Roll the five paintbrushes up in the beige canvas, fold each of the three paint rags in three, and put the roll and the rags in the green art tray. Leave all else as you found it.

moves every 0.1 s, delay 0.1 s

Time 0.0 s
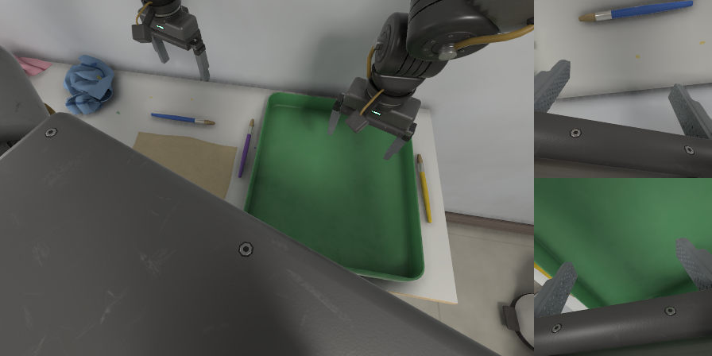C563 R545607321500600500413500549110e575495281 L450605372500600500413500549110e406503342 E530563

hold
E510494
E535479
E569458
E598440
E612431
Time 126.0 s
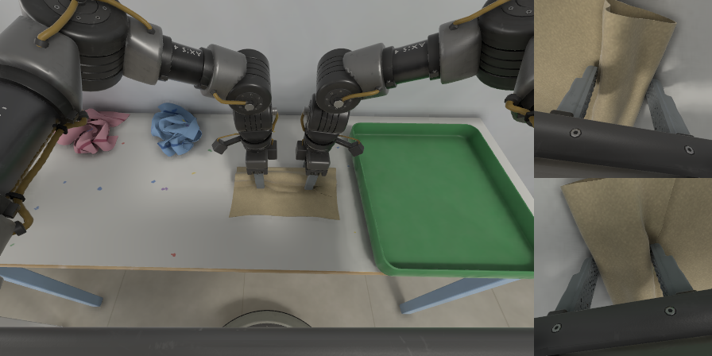C555 R525639345495600500498500400055e578536326 L494639345505600500501500600055e441538326 E500555

R500500503500500500497 L500500503
R500500503 L500500503500500500497
R500500503500500500497 L500500503
R500500502 L500500502500500500497
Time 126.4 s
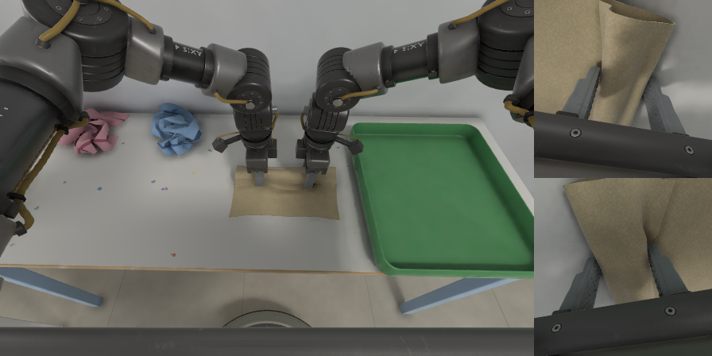C555 R526639346495600500498500400052e577536326 L495639346505600500501500600049e442538326 E500555

R500499501500500500497
L500500501501500500497
R500499500500500500497
R500500500 L500500500500500500497
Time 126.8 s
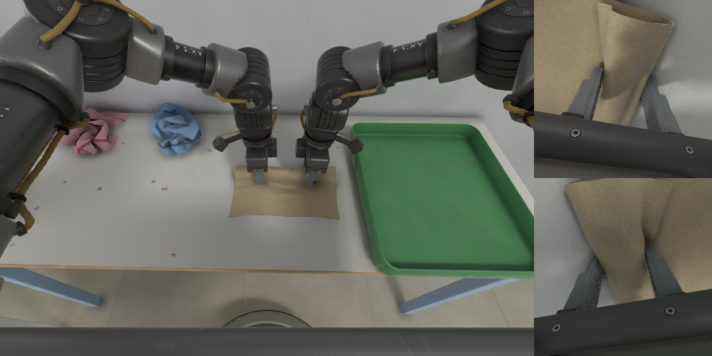C555 R525639346495600500498500400043e577536326 L495639347505600500501500600043e442538326 E500555

R500500500500500500497
L500500500500500500497
R500500500500500500497
L500499500500500500497
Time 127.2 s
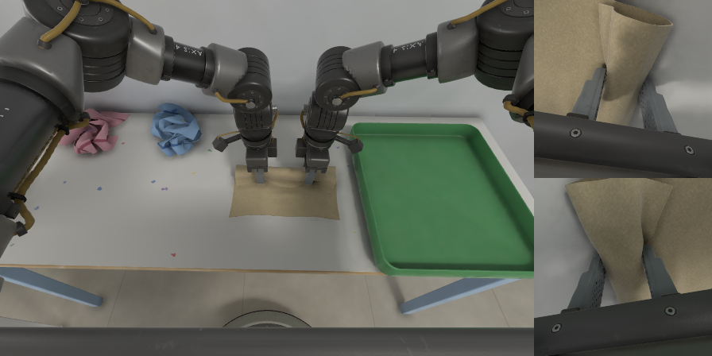C555 R526639346495600500498500400041e577536326 L495639347505600500501500600038e442538326 E500555

R500500500500500500497
hold
hold
hold
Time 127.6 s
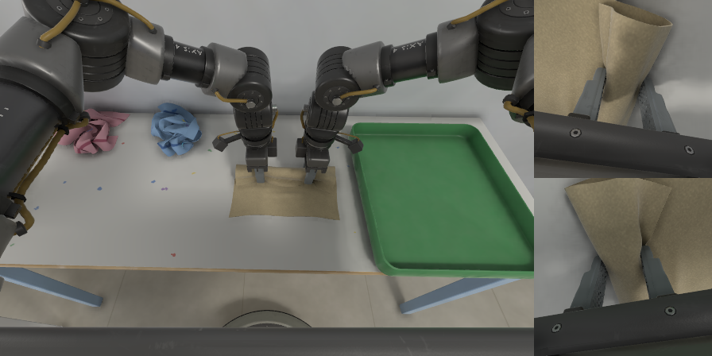C555 R526639346495600500498500400037e577536326 L494638347505600500501500600036e442538326 E500555

hold
hold
hold
L500500499
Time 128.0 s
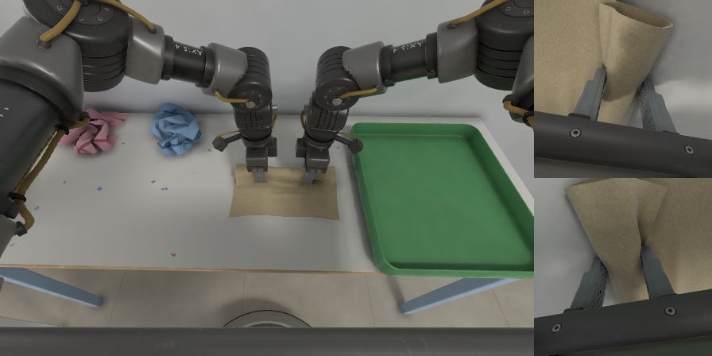C555 R526639346495600500498500400037e577536326 L494638347505600500501500600036e442538326 E500555

hold
hold
hold
R500500500500500500507 L500500500500500500507
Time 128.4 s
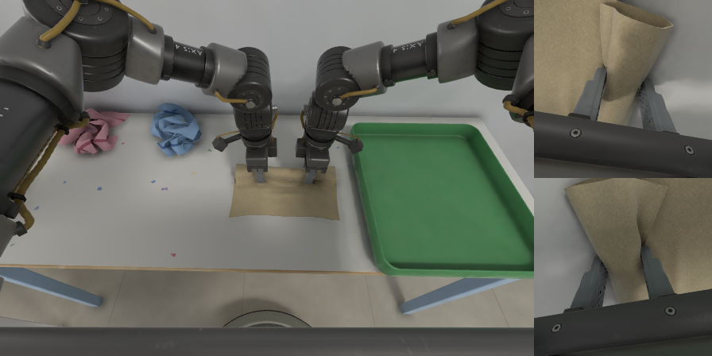C555 R526639346495600500498500400037e577536326 L494638347505600500501500600036e442538326 E500555

hold
L500500499
hold
hold
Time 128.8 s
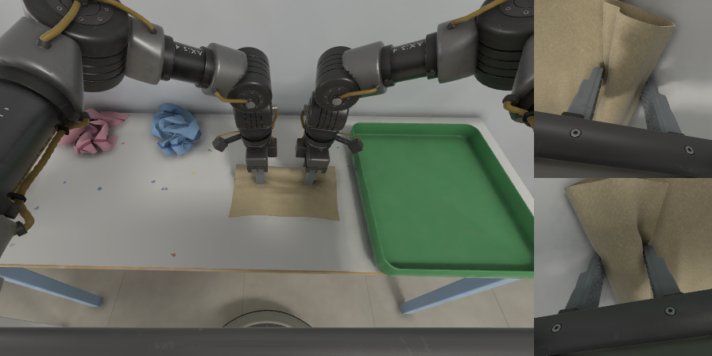C555 R526639346495600500498500400044e577536326 L495639347505600500501500600043e442538326 E500555

hold
hold
hold
hold
R500499500
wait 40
R500500499500500500506 L500499500500500500507
hold
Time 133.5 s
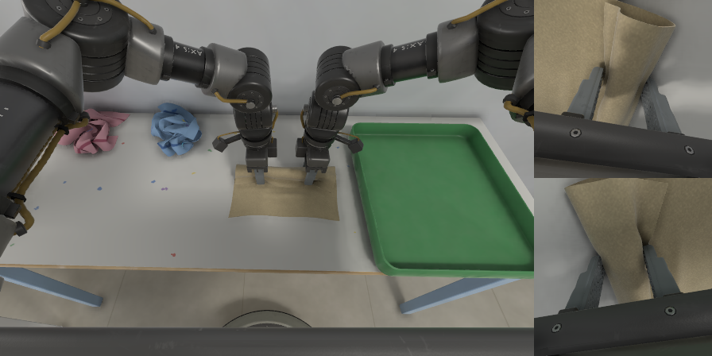C555 R526638346495600500498500400044e577536326 L494639347505600500501500600044e442538326 E500555

hold
hold
R500497500 L500498500
R500491500 L500492499
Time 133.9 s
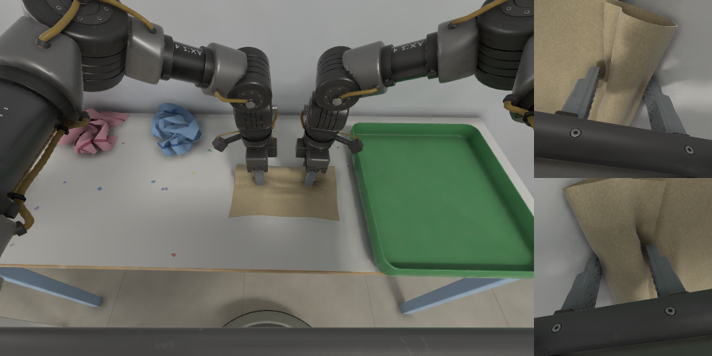C555 R526638346495600500498500400050e577536326 L495638347505600500501500600050e442538326 E500555

R500486499 L499486499500500501500
R501483499501500499500 L499483499
R501483499500500499503 L499483499
R501483499500500499500 L499483499500500501500
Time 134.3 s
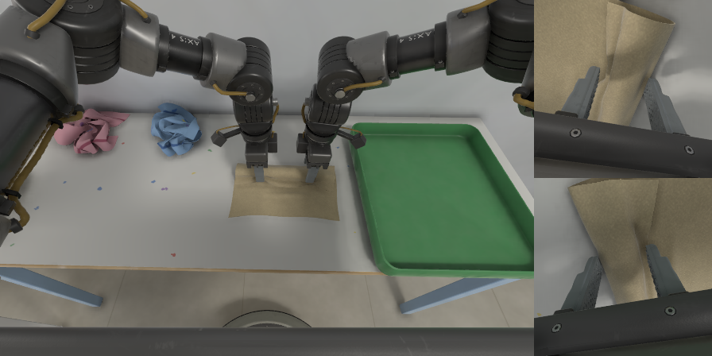C555 R526632346496600500498500400051e578532325 L494632347504600500501500600050e441534326 E500555

R500485500 L499486500
L500492500
hold
hold
